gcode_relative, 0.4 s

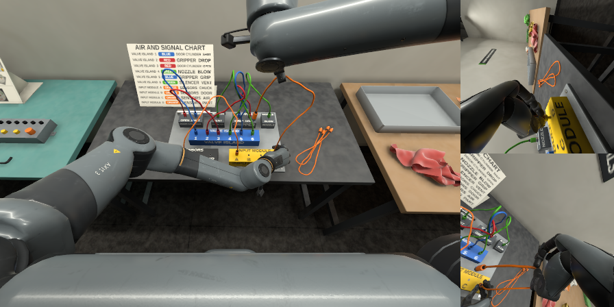R 539 -137 427, -8 -33 -94, 96 -27 1, 0, tips 18 36 108, 24 52 110, 6 45 63, -14 43 56. L 515 -181 89, 75 2 -66, -16 98 -15, 3, tips 17 -36 123, 24 -52 124, 6 -58 124, -13 -50 121. Base. Head 0 57. Camera 117 1 714, 54 0 -84, 0 -100 0

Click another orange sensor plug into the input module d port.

T1 G91 G1 X0.0 Y0.0 Z0.0 A0.0 B0.0 C0.0 S0.1
T2 G91 G1 X5.2 Y-2.9 Z-1.6 A0.0 B0.0 C0.0 S0.0
